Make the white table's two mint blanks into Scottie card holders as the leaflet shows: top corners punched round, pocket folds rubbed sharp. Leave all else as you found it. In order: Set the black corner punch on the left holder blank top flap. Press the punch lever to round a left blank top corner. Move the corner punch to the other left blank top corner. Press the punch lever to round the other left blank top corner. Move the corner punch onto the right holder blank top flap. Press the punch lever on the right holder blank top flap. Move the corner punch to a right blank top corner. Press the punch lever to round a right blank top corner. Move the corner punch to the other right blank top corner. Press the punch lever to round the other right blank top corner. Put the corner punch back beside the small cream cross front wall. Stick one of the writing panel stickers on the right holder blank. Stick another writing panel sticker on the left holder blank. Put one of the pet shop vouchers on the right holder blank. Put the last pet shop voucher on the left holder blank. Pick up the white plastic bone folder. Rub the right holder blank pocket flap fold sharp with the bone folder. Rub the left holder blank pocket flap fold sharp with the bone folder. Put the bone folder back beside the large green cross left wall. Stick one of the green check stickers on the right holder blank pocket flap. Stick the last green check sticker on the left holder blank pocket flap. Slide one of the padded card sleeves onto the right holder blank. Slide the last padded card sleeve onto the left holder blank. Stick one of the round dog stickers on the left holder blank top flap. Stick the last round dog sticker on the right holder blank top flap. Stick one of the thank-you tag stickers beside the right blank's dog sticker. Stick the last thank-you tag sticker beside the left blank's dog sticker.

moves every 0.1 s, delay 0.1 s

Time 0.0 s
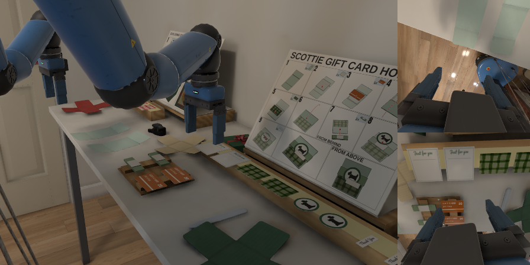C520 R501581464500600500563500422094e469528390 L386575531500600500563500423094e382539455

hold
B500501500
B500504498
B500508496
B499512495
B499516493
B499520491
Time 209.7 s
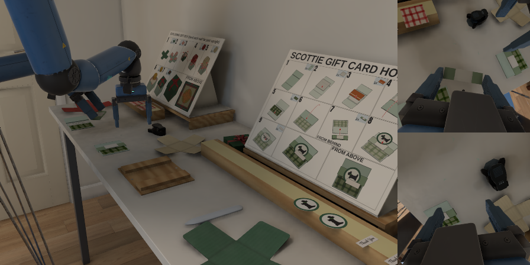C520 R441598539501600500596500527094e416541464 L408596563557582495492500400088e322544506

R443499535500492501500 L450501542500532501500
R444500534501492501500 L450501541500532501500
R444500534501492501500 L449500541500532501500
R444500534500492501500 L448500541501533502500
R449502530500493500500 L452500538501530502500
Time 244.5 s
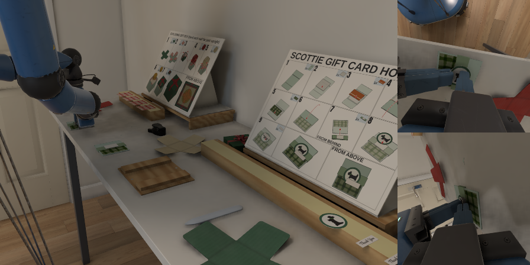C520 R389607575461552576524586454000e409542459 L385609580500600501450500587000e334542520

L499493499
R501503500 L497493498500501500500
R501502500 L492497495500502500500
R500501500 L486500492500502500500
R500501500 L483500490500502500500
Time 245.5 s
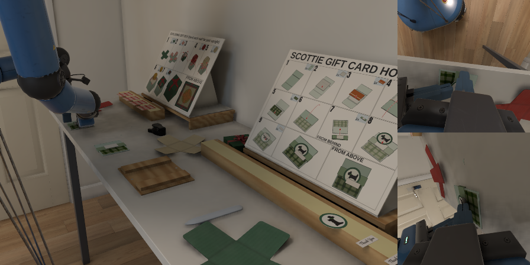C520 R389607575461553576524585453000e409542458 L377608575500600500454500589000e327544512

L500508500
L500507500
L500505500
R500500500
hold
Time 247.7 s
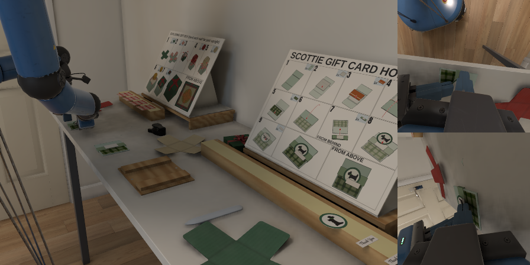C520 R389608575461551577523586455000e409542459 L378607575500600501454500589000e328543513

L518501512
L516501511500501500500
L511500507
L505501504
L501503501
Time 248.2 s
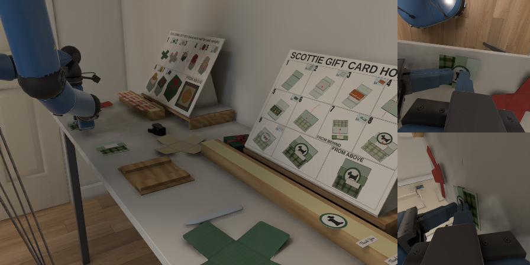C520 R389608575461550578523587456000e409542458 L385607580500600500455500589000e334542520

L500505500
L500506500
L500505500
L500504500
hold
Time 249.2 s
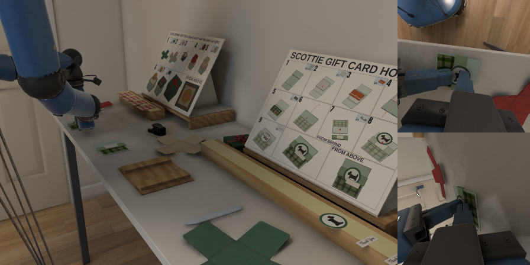C520 R389608575461550578522587456001e409542459 L386610581500600500455500589000e334542520

R501503498 L500502500
R501500499
R502499497
R504496494
R506492489
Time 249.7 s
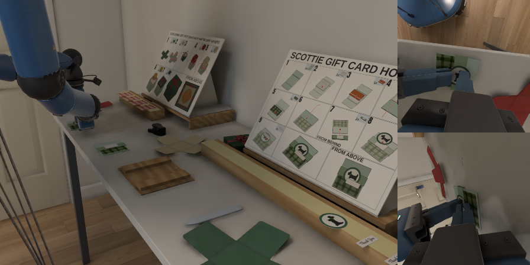C520 R389608574461550578523587456005e409542457 L386610581500600500455500589000e334542520

R508489485
R508489485 L500499499
R507490487 L501494499
R504494491 L503492496
R502497497 L504495490
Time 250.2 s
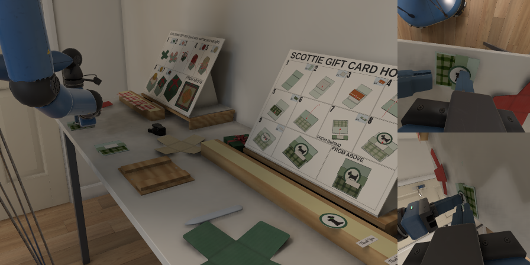C520 R393603567461550577523587455005e408544447 L386609581500600500455500589000e334542520

L504499490
L502501495
L501503499
R500500500 L500506500
L500506501
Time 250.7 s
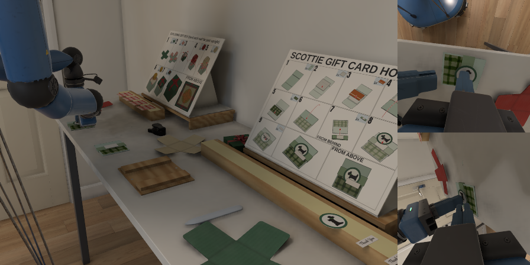C520 R394602566461550578523587456005e408544446 L387608577500600501455499589000e334542518

L500505500
hold
hold
hold
R499502503499500500500
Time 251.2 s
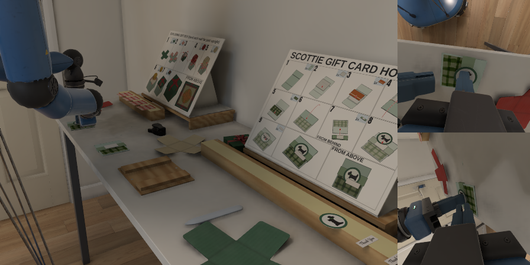C520 R394602566461550578523587456005e408544446 L387610577500600501455499589000e334542519

R497505505498500499500
R496509508497500498500
R495511510496500498500
R496510509497500498500
R498509506498500499500
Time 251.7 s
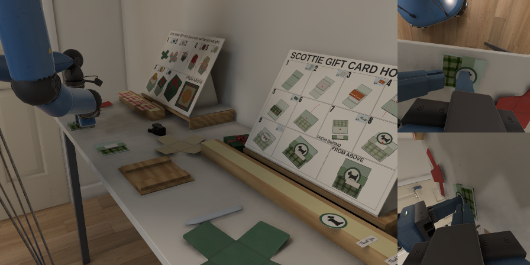C520 R392605569462553576524585453005e409543451 L387610577500600501455499589000e334542519

R499506503
R499503501
R500502500
R500502501
R499502502499500500500
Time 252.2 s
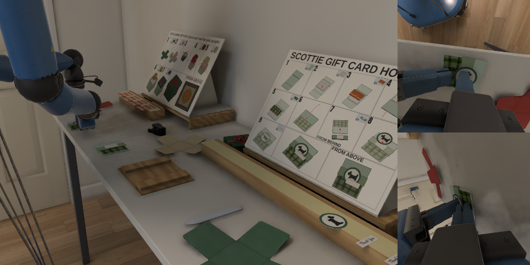C520 R391608571463555575525583451004e409543454 L387610577500600501455499589000e334542519

hold
R499502502
hold
hold
hold
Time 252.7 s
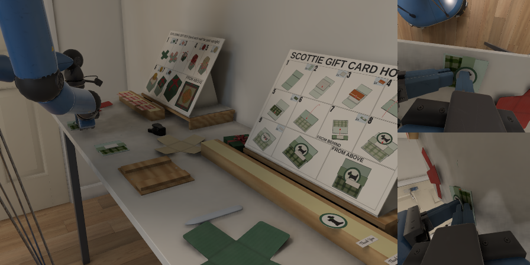C520 R391608572463556574525583450004e409543455 L387610577500600501455499589000e334542519

R499498500
R500494500 L500501500
R502492497 L499496502
R504491492 L496489507
R508487483 L488481523
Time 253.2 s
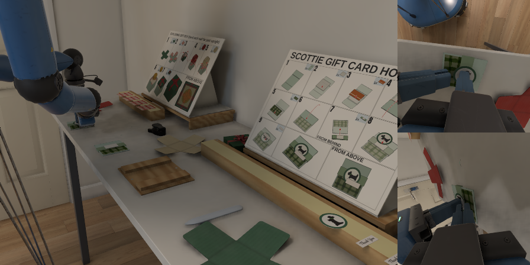C520 R391606571463556574525583450005e409543454 L387609578500600500455500589000e334542519

R513484474 L481476537
R518482465 L481477537
R520482460 L484483530
R517486466 L491491517
R512490476
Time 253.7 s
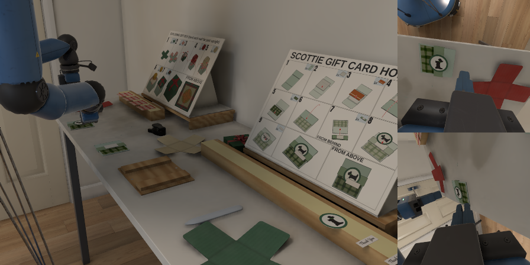C520 R399598555463556574525583450005e407544436 L379598594500600500455500589000e335540527

R506495488 L500500500
hold
hold
hold
hold
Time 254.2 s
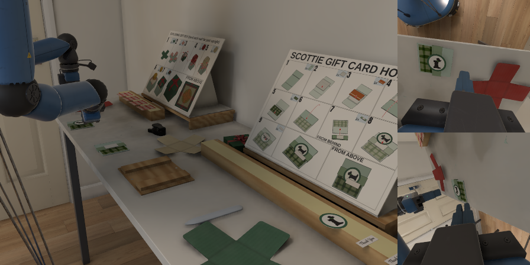C520 R402595549463556574525583450005e405543430 L378598595500600500455500589000e336540528

hold
R500499499
hold
R500500499
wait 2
B498498502
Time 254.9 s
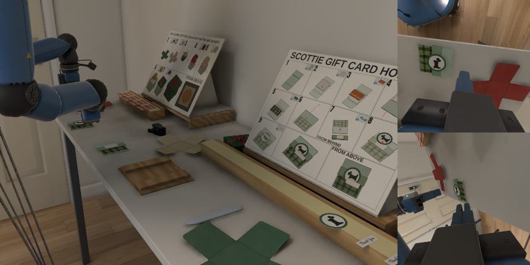C520 R402595549463556574525583450005e405543430 L378598595500600500455500589000e336540528

B494493506
B489486512
B483479518
B478473524
B474469528
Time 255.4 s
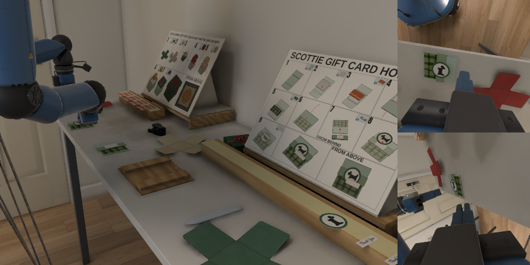C520 R401596544460556573527583451005e408543425 L375598590500600500452500588000e335540520

B472465531
B470463533
B470462534
B471463533
R500500500 B473466531
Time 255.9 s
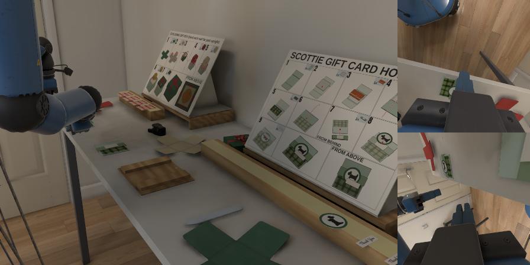C520 R396595522451556567533583455005e418543407 L365598564500600500441500581000e334540493

B476470527
B480475522
B485482517
B490489511
hold
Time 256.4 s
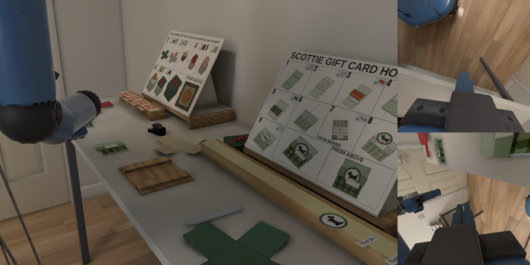C520 R395595508445556563537583458005e428543395 L361597547500600501434499575000e336540472

hold
hold
hold
hold
hold
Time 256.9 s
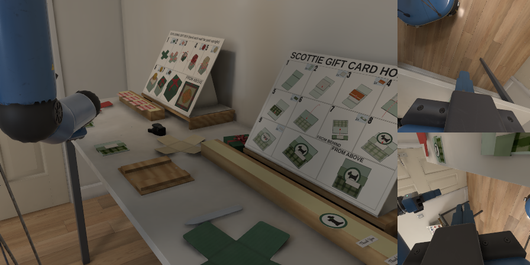C520 R395595509445556562537583458005e428543394 L360598548500600500434500575000e336540471

hold
hold
hold
R513497505500503500521
R529494510500507500500
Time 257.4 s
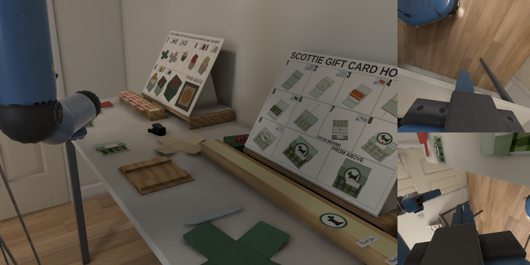C520 R396595509446556562537583458005e428543394 L360598547500600500434500575000e336540471

R547495513500512500500
R560497514500515500500
R566498511500516500500
R568500508500517500500
R568500504500517499500
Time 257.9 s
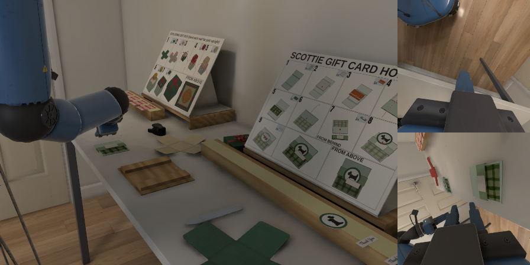C520 R425593515462556574525583450026e426543396 L360598547500600500434500575000e336540471

R568500499500516499500
R568500494500516500500
R568500490500517500500
R567500485500517499500
R566500481499516499500
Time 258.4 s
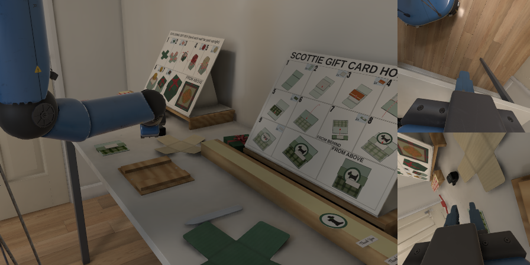C520 R463593512486555582509583445026e425544400 L360598547500600500434500575000e336540471

R564501476499516500500
R563501472500517500500
R560500468500516499500
R558500464500516499500
R556500460500516499500
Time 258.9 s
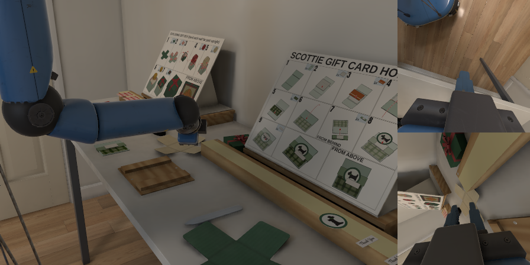C520 R497593497511555583492583445026e426544404 L360598547500600500434500575000e336540471

R553500457500516500500
R549500454499516500500
R547500451499516499500
R544500448500516499500
R540500445500516500500
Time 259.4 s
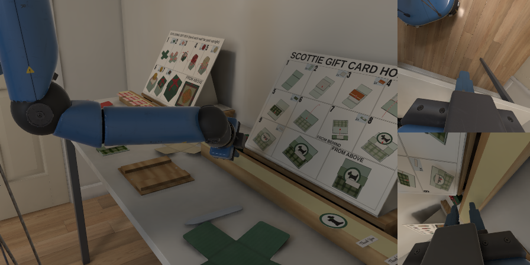C520 R525593471534555576477583450026e429544405 L360598547500600500434500575000e336540471

R536500442500515500500
R533500440500515500500
R529500438499516500500
R525501436499516499500
R521501435499515499500
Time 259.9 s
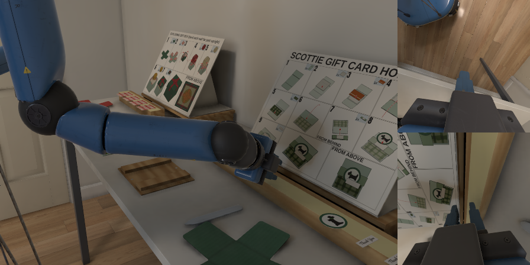C520 R543593438554555563464584459026e432544405 L360598547500600500434500575000e336540471

R517500435500515500500
R513500433500515500500
R509501435499514500500
R505501447499512500500
R502501462500509500500
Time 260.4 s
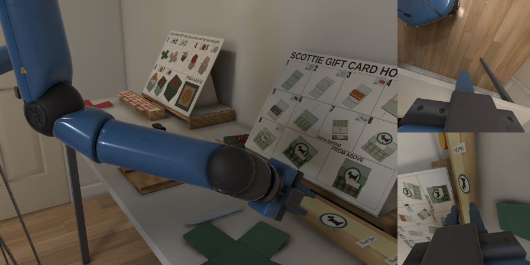C520 R550593403569555547454584470026e436544403 L360598547500600500434500575000e336540471

R501501480500505500500
hold
R500500499
hold
R501501500
R506505503
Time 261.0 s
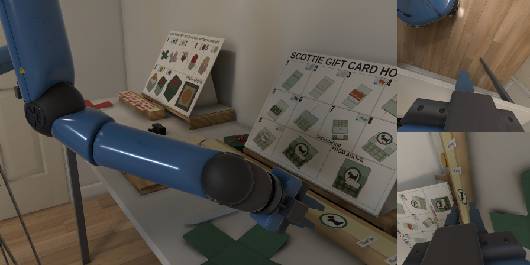C520 R550593395572554543453584473026e436543402 L360598547500600500434500575000e336540471

R512508506
R517511509499500499500
R518513510
R514511508
R510507506
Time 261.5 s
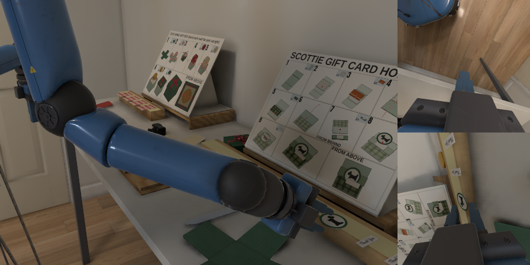C520 R557599399573554542453584472026e443543400 L360598547500600500434500575000e336540471

R505503503
hold
hold
R499500500500500501474
hold
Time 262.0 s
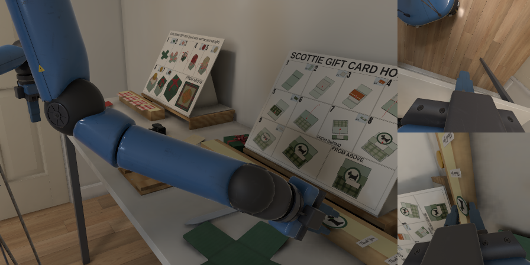C520 R560601401573554542454584472026e445542399 L360598547500600500434500575000e336540471

R500500500500500500500
hold
hold
hold
hold
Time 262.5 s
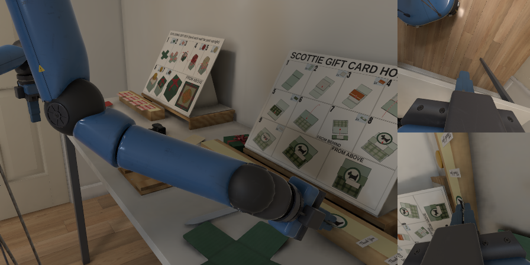C520 R560601401572555542453584472008e445542400 L360598547500600500434500575000e336540471

hold
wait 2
R500496499 L506500498500509500500
R500492499 L513499496500518500500
R498482499 L519499493500528500500
R496472502501499498500 L523499491500536500500
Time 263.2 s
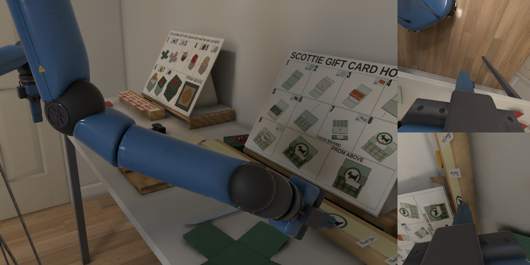C520 R560601401572556542452583472000e445542400 L363598546500600500445500583000e337540471

R493467517502495497500 L523499491500539500500
R487471534501491497500 L520499491500539499500
R483491552501488498500 L522500491499539499500
R485501562501486498500 L527500492499539500500
R481506563501485499500 L531499492500539500500
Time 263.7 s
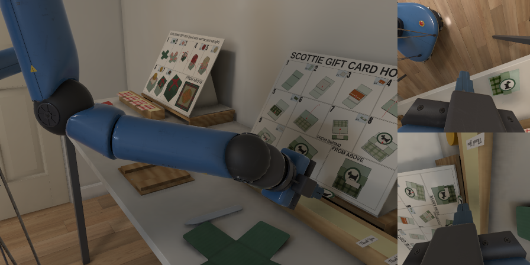C520 R556591411568555548456584468000e440543402 L375597542500600501507499600000e341540470

R474505560501484500500 L531499491500539500500
R467502558502483500500 L528499491500539500500
R462499558502484499500 L524498491500539500500
R460498558501484499500 L524498490500539500500
R462499558501484499500 L525499491500539500500
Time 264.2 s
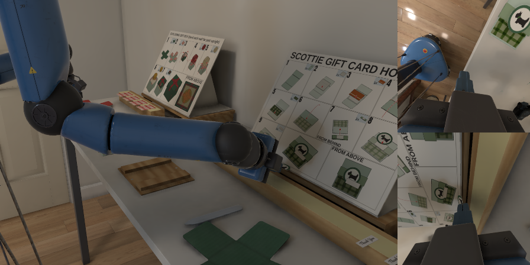C520 R541593448551553568469585458000e433544405 L393597536499600501578500562000e346539471

R465501558501484500500 L527499491499539500500
R467501558501484500500 L528499491499539500500
R466501557502483500500 L528499491500539500500
R462500555502483500500 L527499491500539500500
R456499551501483500500 L526498491500539499500
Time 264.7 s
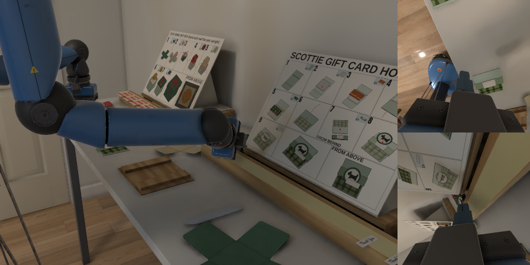C520 R523593477531552580482586452000e431544406 L406597532499600500600501499000e353536473

R450499546501483500500 L526498491500539499500
R446500540501484500500 L526499491500539500500
R443500536501484500500 L526499491499538500500
R440500531501483501500 L522499493500531500500
R438500527502483501500 L515499495500522500500
